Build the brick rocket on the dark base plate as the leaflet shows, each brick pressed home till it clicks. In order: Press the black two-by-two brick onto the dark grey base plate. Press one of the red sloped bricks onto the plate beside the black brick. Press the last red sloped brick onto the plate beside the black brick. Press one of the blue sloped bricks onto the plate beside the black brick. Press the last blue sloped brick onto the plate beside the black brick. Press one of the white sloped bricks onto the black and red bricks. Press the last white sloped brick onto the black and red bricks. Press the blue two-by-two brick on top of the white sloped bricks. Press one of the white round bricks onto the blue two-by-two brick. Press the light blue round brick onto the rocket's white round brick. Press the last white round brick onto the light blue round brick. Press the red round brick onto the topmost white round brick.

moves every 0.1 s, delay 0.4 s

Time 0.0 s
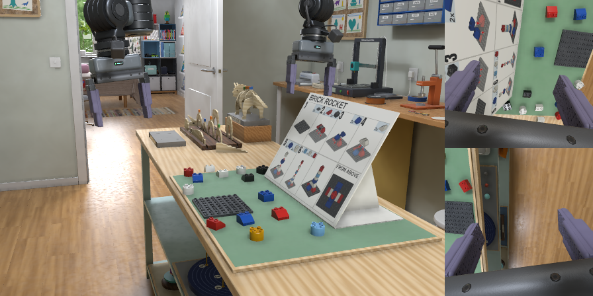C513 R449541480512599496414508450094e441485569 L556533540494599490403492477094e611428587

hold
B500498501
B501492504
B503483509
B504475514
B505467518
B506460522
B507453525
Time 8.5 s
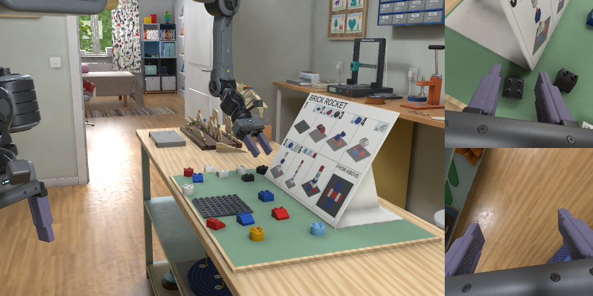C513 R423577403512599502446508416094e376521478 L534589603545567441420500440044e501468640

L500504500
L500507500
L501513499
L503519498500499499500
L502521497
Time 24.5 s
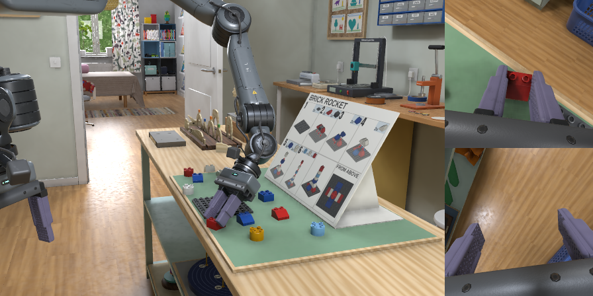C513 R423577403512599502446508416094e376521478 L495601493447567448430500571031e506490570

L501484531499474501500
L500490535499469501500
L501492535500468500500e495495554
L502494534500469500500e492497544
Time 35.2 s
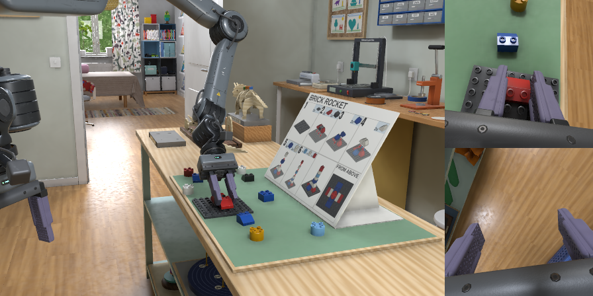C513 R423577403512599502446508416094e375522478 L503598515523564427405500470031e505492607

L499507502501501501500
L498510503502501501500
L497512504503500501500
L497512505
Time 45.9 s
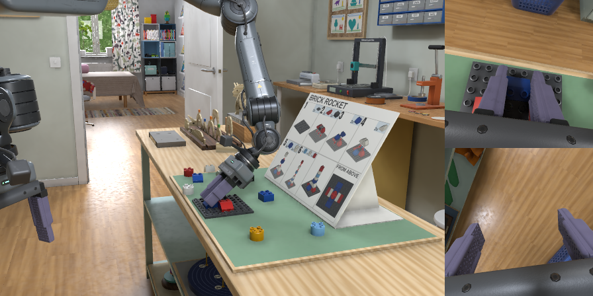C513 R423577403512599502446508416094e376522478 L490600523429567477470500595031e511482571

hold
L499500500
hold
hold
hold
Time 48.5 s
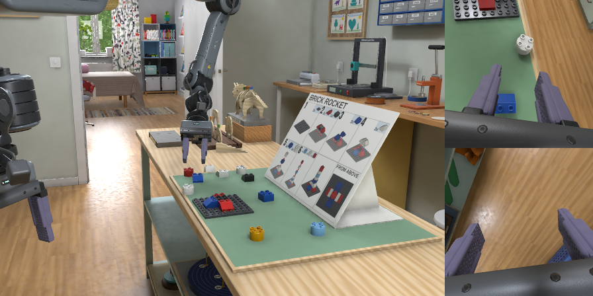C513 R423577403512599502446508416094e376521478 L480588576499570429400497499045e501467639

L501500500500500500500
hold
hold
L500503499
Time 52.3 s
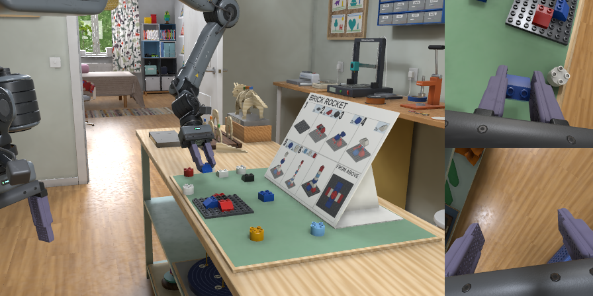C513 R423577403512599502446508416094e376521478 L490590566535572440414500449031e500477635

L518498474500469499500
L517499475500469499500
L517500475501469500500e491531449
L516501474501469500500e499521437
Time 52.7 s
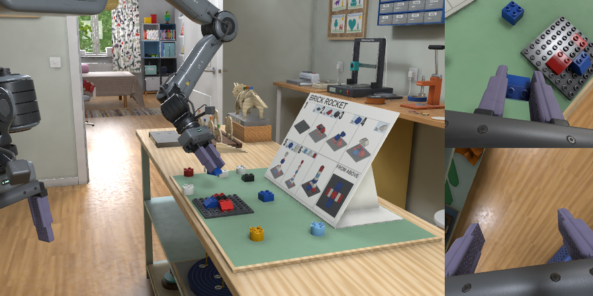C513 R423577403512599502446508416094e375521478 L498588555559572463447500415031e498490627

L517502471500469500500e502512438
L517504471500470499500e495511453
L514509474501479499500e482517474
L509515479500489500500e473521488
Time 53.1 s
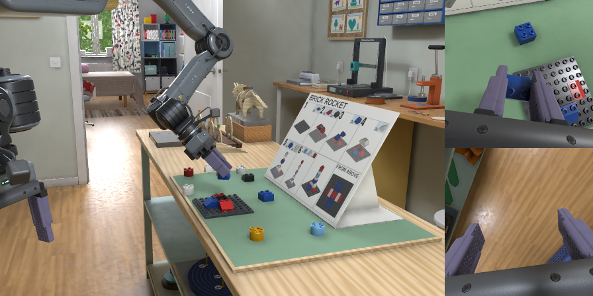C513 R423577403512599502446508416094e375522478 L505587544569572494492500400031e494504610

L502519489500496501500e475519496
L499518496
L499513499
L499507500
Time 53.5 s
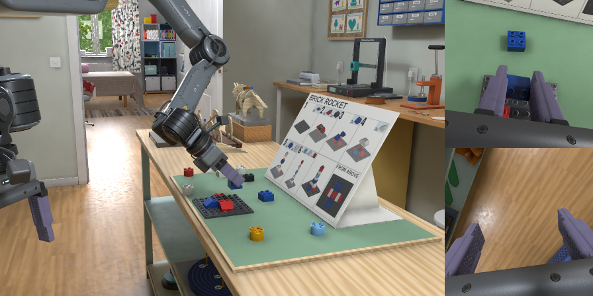C513 R424577403512599502446508416094e376521478 L512590532567571520529500404031e491510589

L499503499
hold
hold
hold
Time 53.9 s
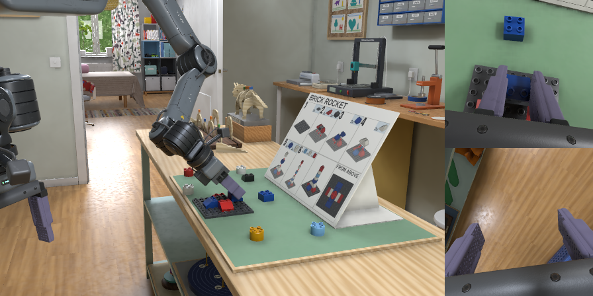C513 R423577403512599502446508416094e376521478 L511597530566572522531500405031e482517588

hold
L498500500
L497501499
L497502499
L499503499
L500503500
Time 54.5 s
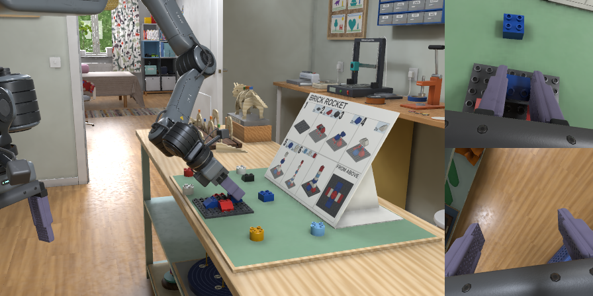C513 R423577403512599502446508416094e376521478 L511598529566572521530500405031e481517588

L500503501
L499504501
L499507501
L497510501500500501500
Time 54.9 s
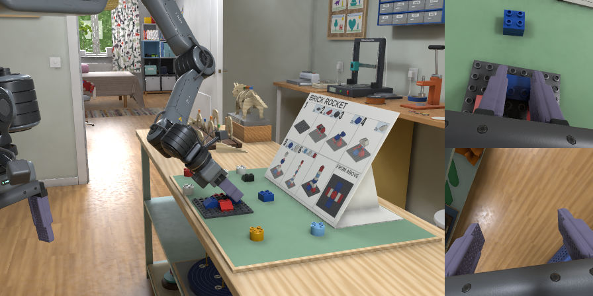C513 R423577403512599502446508416094e376521478 L510599529566572521530500405031e480518588

L496511501499500502500
L495512501
L496511501
L497508501
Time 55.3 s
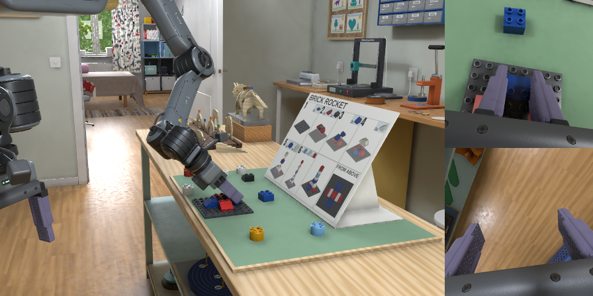C513 R424577403512599502446508416094e376521478 L510600529567572521531500405031e479518588

L497501499500500500500
hold
hold
hold
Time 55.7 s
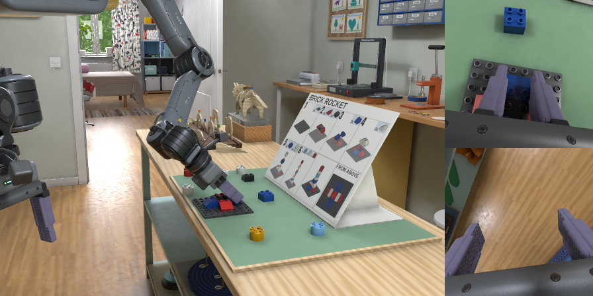C513 R424577404513599502446509416094e376521478 L510600529566572521531500405031e479518588

hold
L499501501500500500514
hold
hold
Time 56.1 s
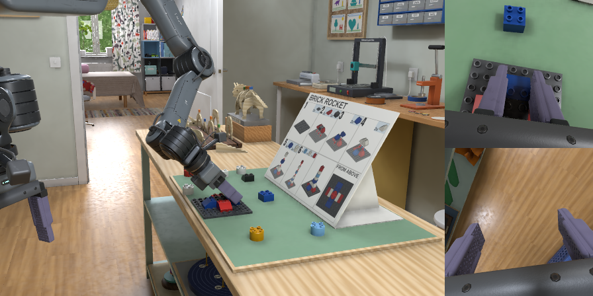C513 R423577403512599502446508416094e375521478 L510600529566572521531500405031e479518587

hold
hold
hold
hold
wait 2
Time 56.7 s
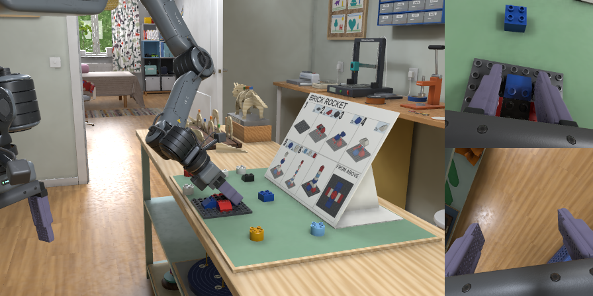C513 R423577403512599502446508416094e376521478 L509600529566572521531500405044e479518587

L500497500
L501494499
L501485499
L501479501499502500500
L507484506497510496500
L510492513494518492500
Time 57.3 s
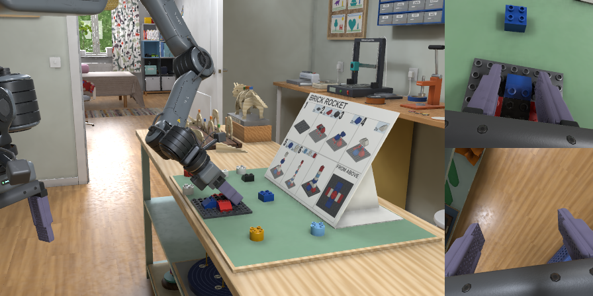C513 R423577403512599502446508416094e376521478 L509599529566572521531500405045e480518587

L509496518493523491500e514485534
L507496521493526491500e511485538
L504495526494527491500
L501494532496527492500
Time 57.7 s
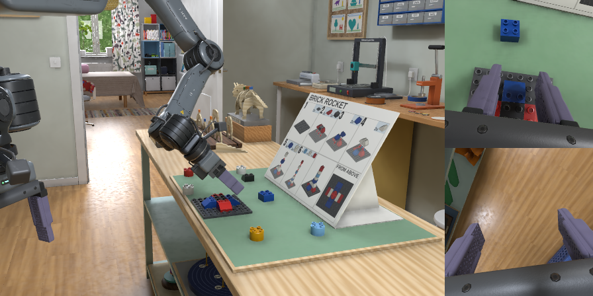C513 R423577403512599502446508416094e376521478 L511592529569570515524497403045e488513589

L497493541499528493500
L494492549501529494500
L492491554504528496500e506462547
L490492555507526497500
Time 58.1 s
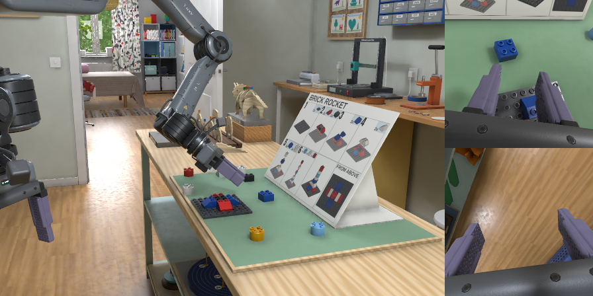C513 R423577403512599502446508416094e376521478 L514590539577560480486486402045e494505605

L489495556509525499500
L488498557511524501500
L487504554511525502500
L484509548510525503500
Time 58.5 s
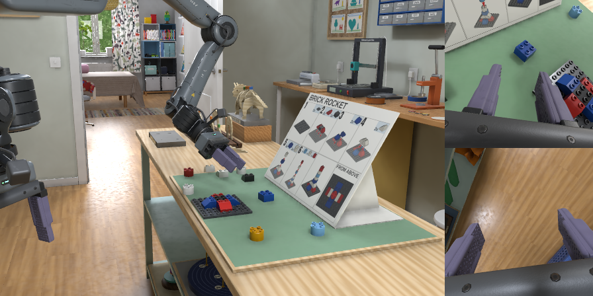C513 R423577403512599502446508416094e376521478 L512587560567555450445490417045e498491625

L485511534507521504500
L488509521503516503500
L493506509501510502500
L496504504500505502500
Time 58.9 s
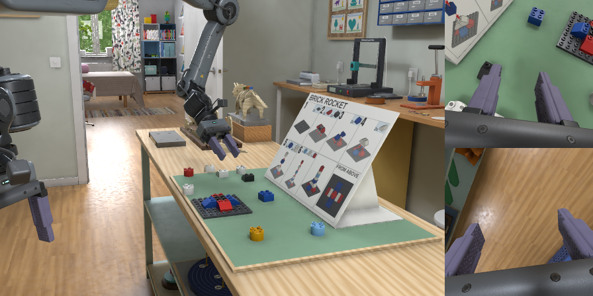C513 R423577403512599502446508416094e376521478 L506586584545564438418501442045e500473638

L499502501500502501500
hold
hold
L500503499
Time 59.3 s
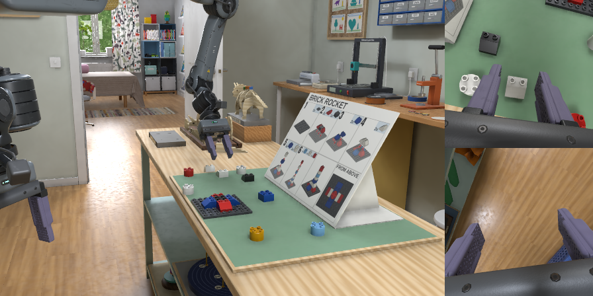C513 R423577403512599502446508416094e376521478 L501590595526569433407501464045e499469641

L500507498500499500500
L501513496
L501518495500499500500
L501519496500499500500
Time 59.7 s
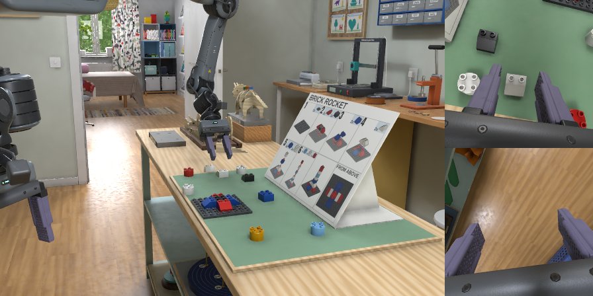C513 R423577403512599502446508416094e376521478 L501590596524570433406500466045e499469641

L501517497500499500500
L501512498
L501507499
hold
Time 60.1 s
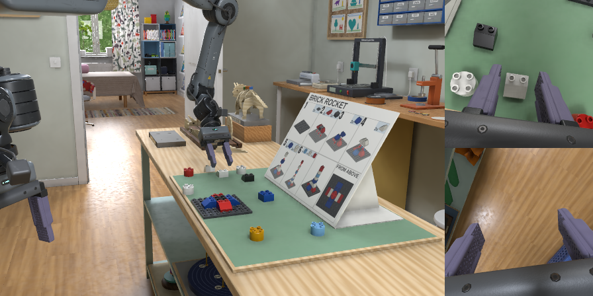C513 R423577403512599502446508416094e376521478 L501597594525570433406500465045e499475638

hold
hold
L500500500500500500460
L500500500500500500460
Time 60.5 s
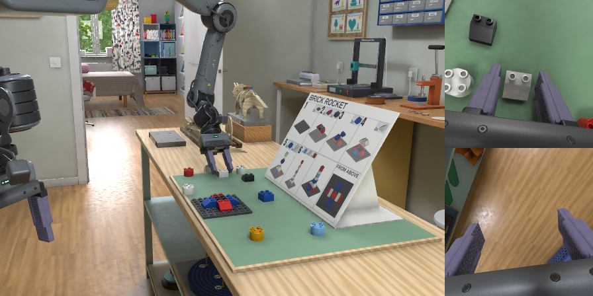C513 R423577403512599502446508416094e376521478 L501601593526570433407500464045e498480636

L500500500500500500460
hold
L500500500500500500461
hold
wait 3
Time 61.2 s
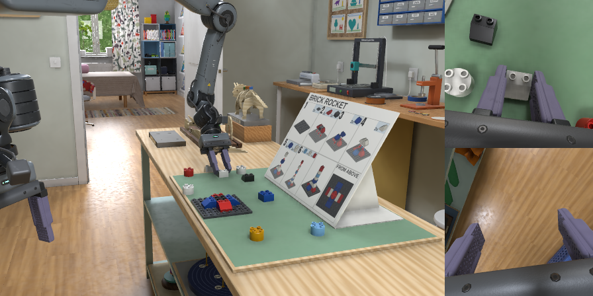C513 R423577403512599502446508416094e376521478 L501601593526570433407500464031e498480636

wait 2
L500496500
L500490498
L500481493
L499475484
L499477467500501500500
L499482451500502500500
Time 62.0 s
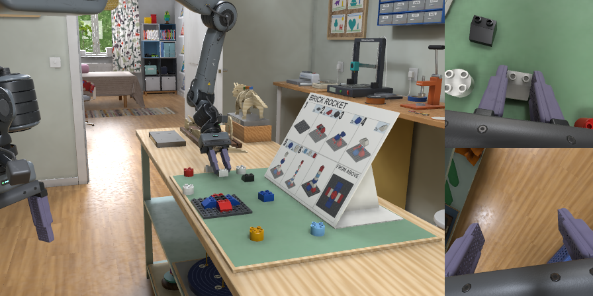C513 R423577403512599502446508416094e376521478 L501600593526570433407500464031e498480636

R500500499 L498487443
L498491442500502500500
L498495442
L498496442500502500500
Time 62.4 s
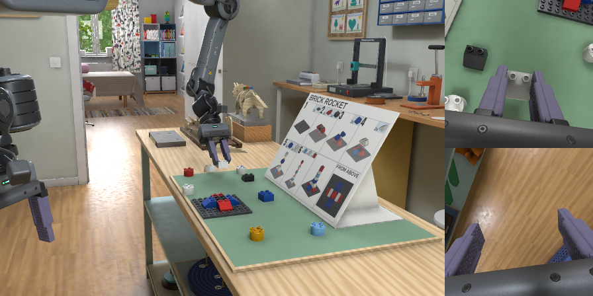C513 R423577404512599502446508416094e376521478 L501591583526570433406500465031e500471639

L497498442500502501500
L498499444500502501500
L498502449
L499505456500501500500
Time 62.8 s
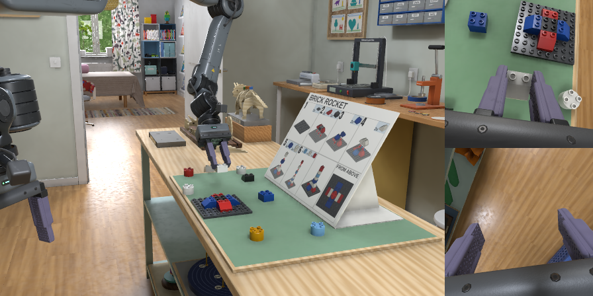C513 R423577403512599502446508416094e376521478 L500587557524570432406501467031e503472634

L499510470
L499514485
L499512496
L500507500
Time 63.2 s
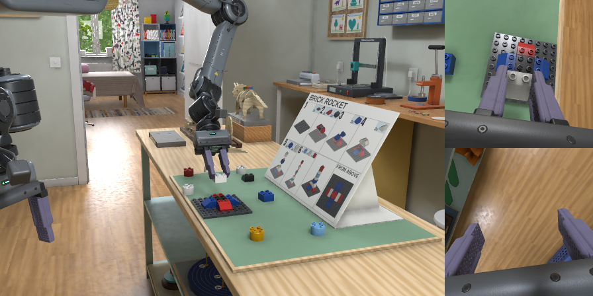C513 R423577403512599502446508416094e376521478 L499587533522570432405500470031e506479624

hold
hold
L500500500
hold
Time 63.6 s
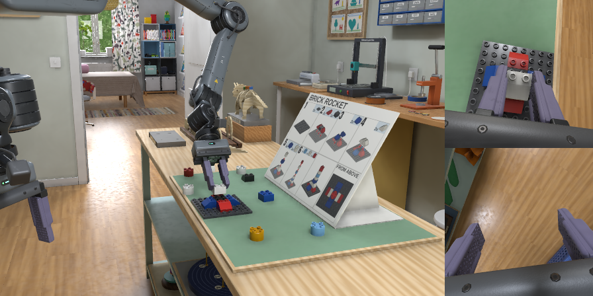C513 R423577403512599502446508416094e376521478 L498592527521570432405500470031e506485617

hold
L500501500
L500502500
L500503500
L500503500
L500502500
L500502500
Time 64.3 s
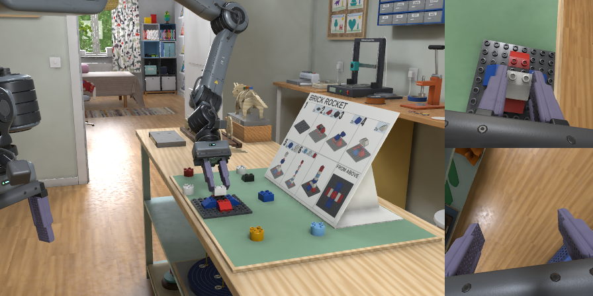C513 R423577403512599502446508416094e376521478 L499593527521570432405500470031e506485617

L499505501
L499507502501500500500
L498511503502500500500
L497512505503500501500e500504494
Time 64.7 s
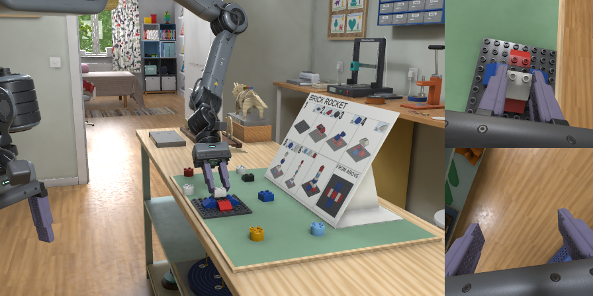C513 R423577403512599502446508416094e376521478 L499594527521570432405500470031e506486617

L497512505
hold
L498509503502500501500
L499505502501500500500
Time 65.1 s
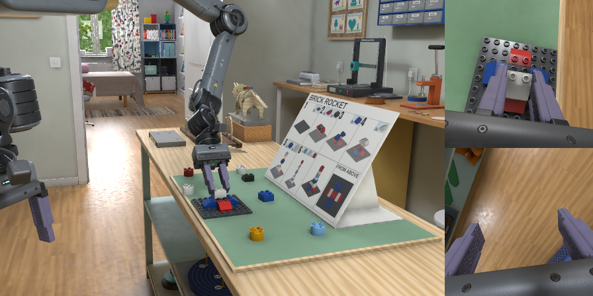C513 R424577403512599502446508416094e376521478 L499595527522569431405500470031e505487616

L499503501
L500502501
hold
L500501501
